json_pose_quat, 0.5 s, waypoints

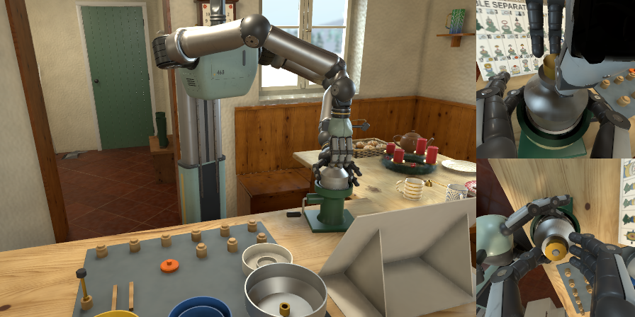R 592 85 236, 0 -4 -100, 80 -59 3, 44, tips 0 -32 145, 23 30 146, 0 30 146, -23 30 146. L 589 85 172, 65 -68 -33, -72 -69 2, 84, tips 0 52 145, 23 -78 145, 0 -49 147, -23 -78 145. Base. Camera 1231 -857 607, -74 60 -31, 63 77 -2
{"right": {"position": [0.592, 0.085, 0.236], "rotation": [0.018, 0.893, 0.450, -0.007], "gripper": 0.044, "thumb": [0.000, -0.032, 0.145], "index": [0.023, 0.030, 0.146], "middle": [0.000, 0.030, 0.146], "ring": [-0.023, 0.030, 0.146]}, "left": {"position": [0.589, 0.085, 0.172], "rotation": [0.232, 0.754, -0.315, 0.528], "gripper": 0.084, "thumb": [0.000, 0.052, 0.145], "index": [0.023, -0.078, 0.145], "middle": [0.000, -0.049, 0.147], "ring": [-0.023, -0.078, 0.145]}, "base": [0.000, 0.000, 0.000]}

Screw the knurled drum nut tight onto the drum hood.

{"right": {"position": [0.591, 0.085, 0.236], "rotation": [0.019, 0.989, 0.144, 0.001], "gripper": 0.033, "thumb": [0.000, -0.027, 0.145], "index": [0.023, 0.020, 0.146], "middle": [0.000, 0.026, 0.147], "ring": [-0.023, 0.020, 0.146]}, "left": {"position": [0.588, 0.086, 0.172], "rotation": [0.232, 0.754, -0.314, 0.528], "gripper": 0.069, "thumb": [0.000, 0.029, 0.144], "middle": [0.000, -0.012, 0.141]}}
